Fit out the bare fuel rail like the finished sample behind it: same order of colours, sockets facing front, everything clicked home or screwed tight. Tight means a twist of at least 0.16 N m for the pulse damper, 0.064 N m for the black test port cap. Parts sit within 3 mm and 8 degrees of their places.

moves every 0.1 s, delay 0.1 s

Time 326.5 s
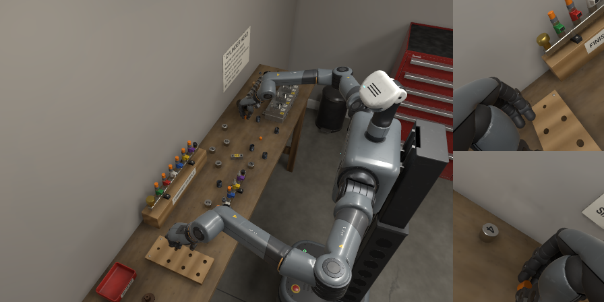C545 R524781597499600500416499554005t517534624i524557625m506554625r487540560e632718587 L461759399500600500591500458041t517482624i526425624m506424625r487460567e562711346

R490487448500492499500
R489493446500492499500
R490493446499493500500r500501499
R490492446499493500500
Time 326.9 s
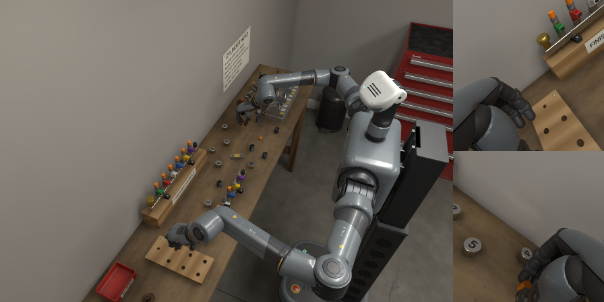C545 R519777577500600500411500546005t516534624i524557625m506554625r487541557e628719587 L460759399500600500591500458041t517482624i526425624m506424625r487460567e562711346

R490492446500492500500
R490492445500492500500
R490492446500493500500
R490492446500493500500
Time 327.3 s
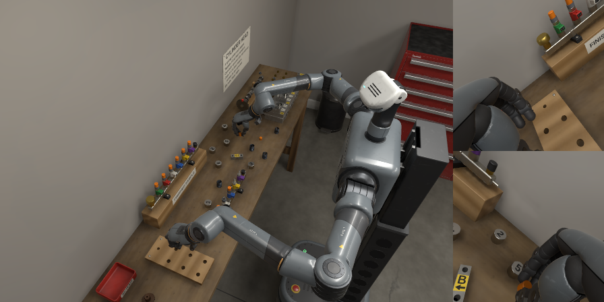C545 R513773551500600500406500535005t516534624i524557625m506554625r487542557e616722584 L460759399500600500591500458041t517482624i526425624m506424625r487460567e562711346

R490492446500492500500
R490492445500492500500e468510485
R490492446500493500500
R490492446500493500500
